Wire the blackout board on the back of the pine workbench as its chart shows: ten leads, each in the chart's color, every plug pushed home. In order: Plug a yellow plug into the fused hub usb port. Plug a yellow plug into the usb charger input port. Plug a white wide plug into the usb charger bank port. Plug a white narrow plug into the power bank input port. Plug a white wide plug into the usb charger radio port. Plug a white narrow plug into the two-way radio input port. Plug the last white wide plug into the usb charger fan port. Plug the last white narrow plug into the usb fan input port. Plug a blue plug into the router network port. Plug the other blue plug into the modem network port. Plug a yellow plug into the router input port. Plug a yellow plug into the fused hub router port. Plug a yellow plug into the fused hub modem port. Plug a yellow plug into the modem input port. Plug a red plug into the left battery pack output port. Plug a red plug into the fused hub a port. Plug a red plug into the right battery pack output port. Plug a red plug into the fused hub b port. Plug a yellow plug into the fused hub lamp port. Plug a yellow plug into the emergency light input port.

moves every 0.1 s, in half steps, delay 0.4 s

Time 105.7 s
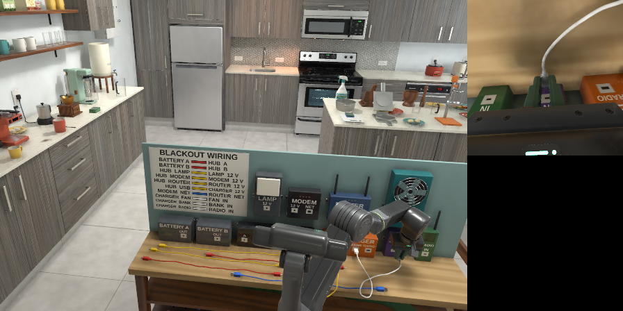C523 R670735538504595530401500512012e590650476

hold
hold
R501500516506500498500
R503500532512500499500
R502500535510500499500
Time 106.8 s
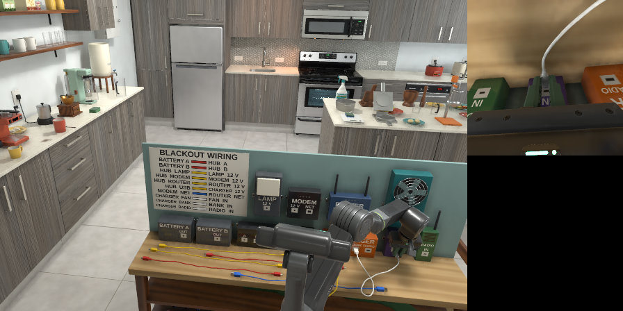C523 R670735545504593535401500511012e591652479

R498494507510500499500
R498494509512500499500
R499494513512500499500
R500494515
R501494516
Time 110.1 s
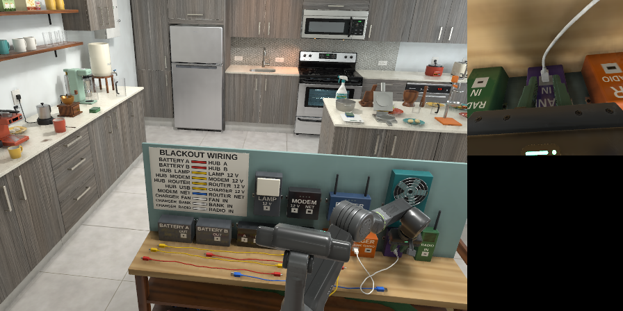C523 R670730546505590544401500512025e589649476

R407456481502526499500
R403458480502526499500
R403458480500526500500
R405458479500526500500
R405458479502526499500
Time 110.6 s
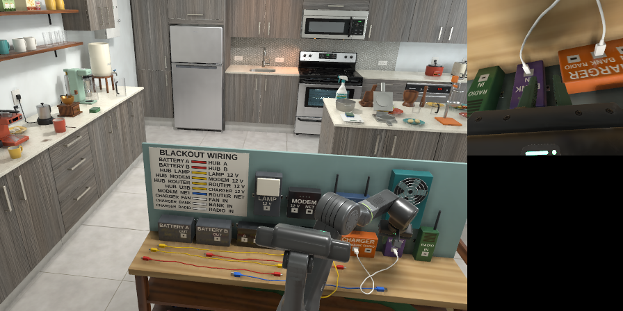C523 R655717541512589544404500527025e576638467

R403458480502526499500
R403458480502526499500
R403460482502528499500
R403460480500528500500
R403460480500526500500
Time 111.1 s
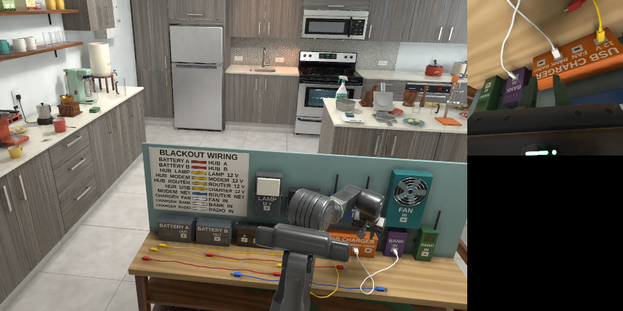C523 R627705535524588540414500551025e549626449

R405458479502526499500
R405460479502526499500
R405460479502526499500
R410462482500526500500
R416466484500524500500
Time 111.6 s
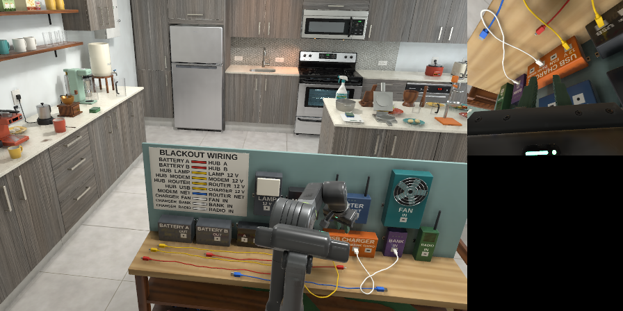C523 R601694530535587534430500571025e536624432

R437476489500518500500
R460484491500512500500
R482492497
R494498500
hold
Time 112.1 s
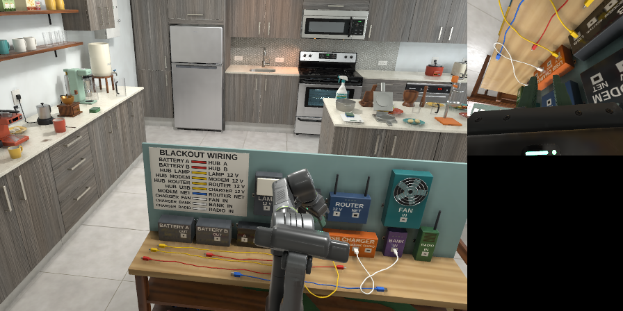C523 R579685525543586526447500585025e536624420

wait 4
R502502501
hold
hold
hold
B500501500
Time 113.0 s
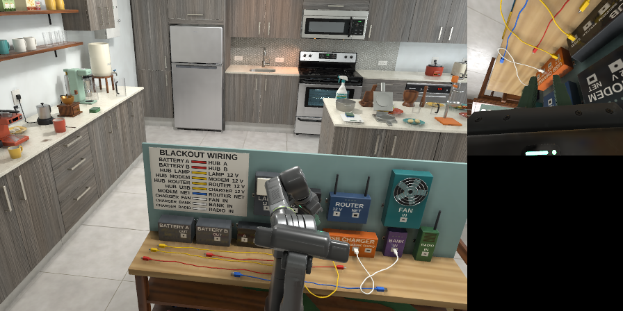C523 R576684524543587525449500586025e536624420

B500505500
B500512500
B500518500
B499524500
B499530500
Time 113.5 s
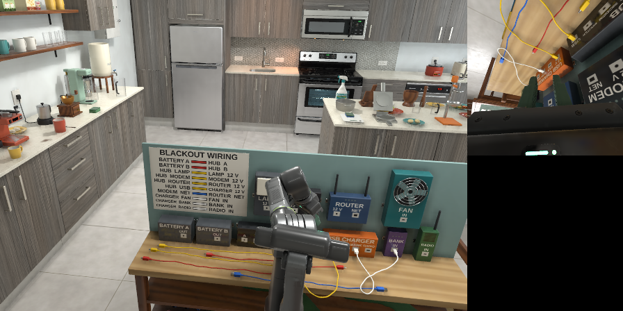C523 R576684525543587525449500586025e536624420

B499536500
B499541500
B499546500
B499551500
B499556500
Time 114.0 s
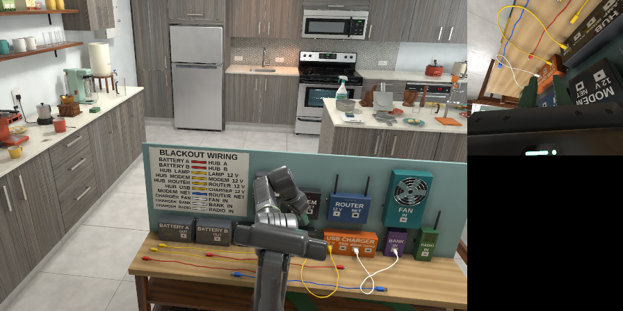C523 R564684526543587525449500586025e525624421

B499560500
B498563500
B498566500
B498569500
B499571500
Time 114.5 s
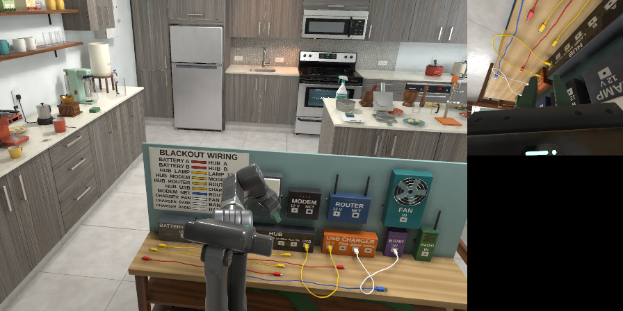C523 R534684529543587525449500586025e493624424

B499572500
B498573500
B498575500
B498575500
B499574500
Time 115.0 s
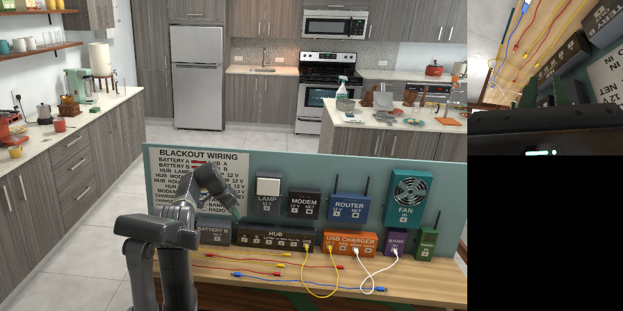C523 R497684532543587525449500586025e456624428

B498573500
B498572500
B498570500
B499567500
B499564500
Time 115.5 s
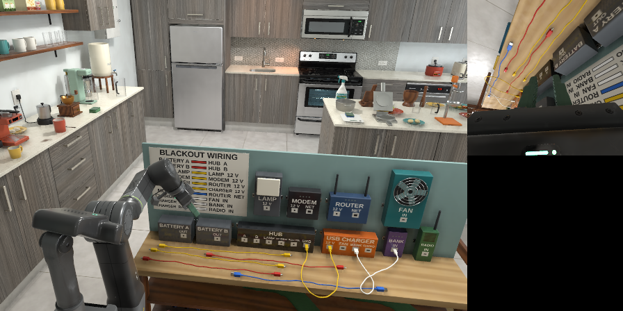C523 R457684536543587525449501586025e417624431

B499560500
B498556500
B499552500
B499548500
B499543500
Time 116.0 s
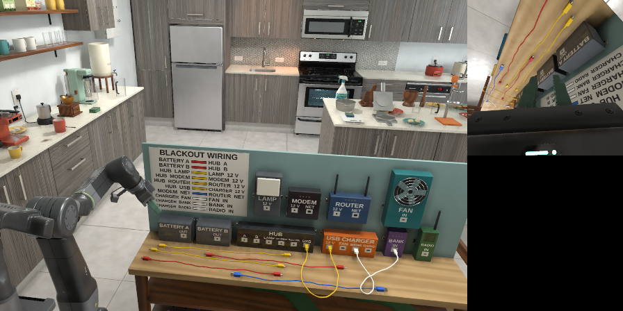C523 R425684539543587525449501586025e388624434

B499538500
B499532501
B499526501
B500520500
B500514499
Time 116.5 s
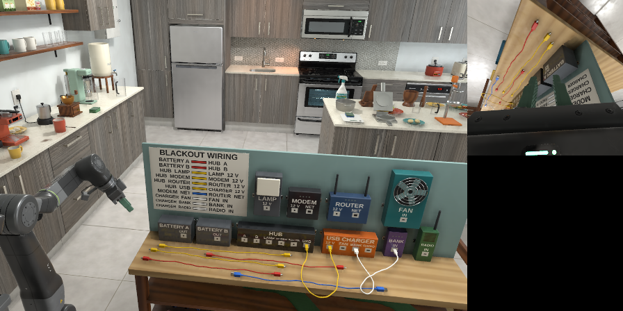C523 R397684541543586525449501586025e357624437

B500508500
B501504500
B506506500
B514514500
B523523500
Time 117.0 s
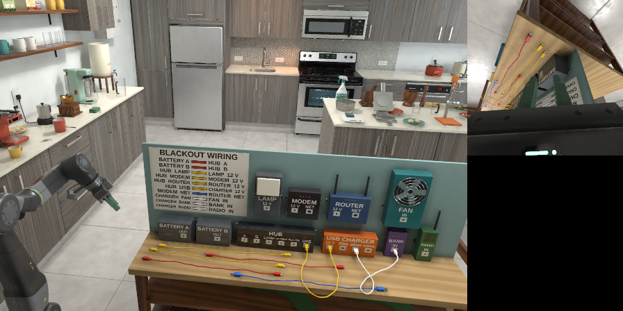C523 R387684542543586525449501586025e347624437

B531531500
B537537500
B541542500
B544545499
B546547499
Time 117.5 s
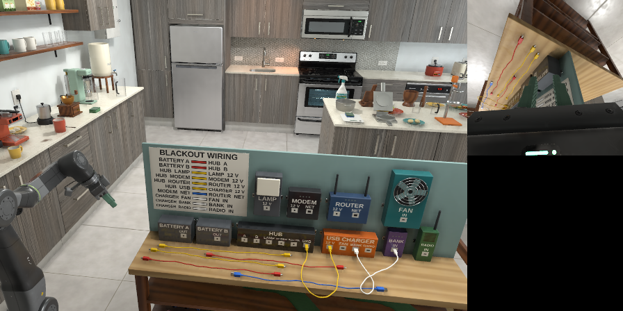C523 R380684552543587526449500586025e339624447

B547548500
B546547500
B543544500
B539540500
B535535500
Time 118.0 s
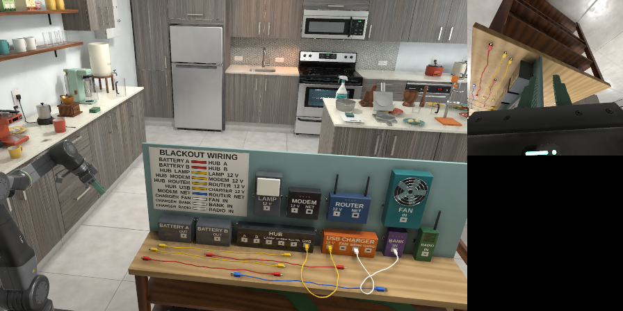C523 R358684578543587525449500586025e317624474

B529529500
B521521500
B512513500
R503498495501500502500
hold
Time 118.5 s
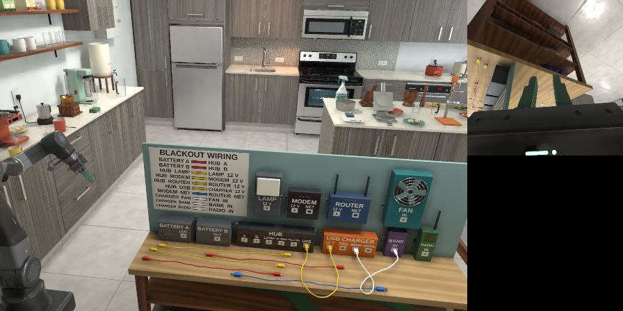C523 R340684601543587525449501586025e299624496

hold
hold
hold
hold
B504502496
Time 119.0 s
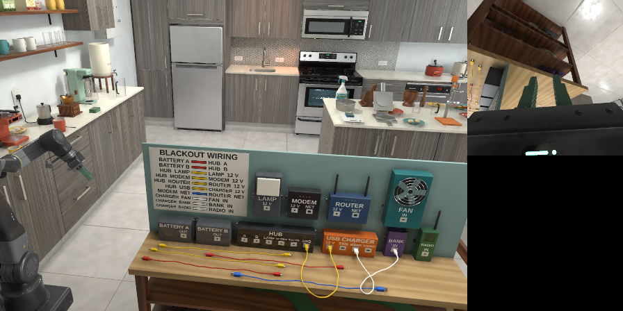C523 R337684604543587525449500586025e297624499

B509505490
B516508484
B523511478
B529514471
B534517465
B540520459
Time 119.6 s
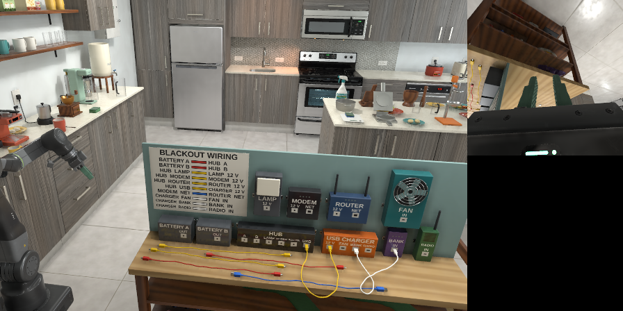C523 R338684605543587525451500587025e296624501

B545522454
B550523450
B554525446
B558527442
B561528439
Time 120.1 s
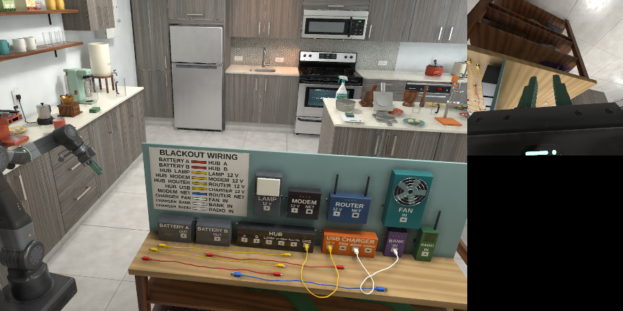C523 R346684618546587519462500592025e291624518

B564528436
B565529435
B566530434
B567530433
B567530433
